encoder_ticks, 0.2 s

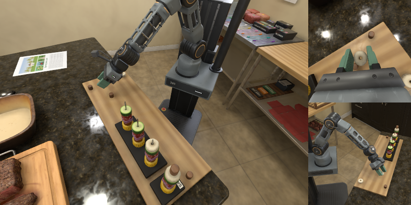R joints 26 22 111 -75 19 -87, 521 -295 91, 44 -57 -70, -79 -62 0, 36. Torso joints 495. Base. Camera 908 151 552, -62 -27 -74, -45 89 5
2350,2294,3305,1192,2261,1054,36,495,0,0,2048

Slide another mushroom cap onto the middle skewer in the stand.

2287,2245,3318,1291,2274,950,34,495,0,0,2048
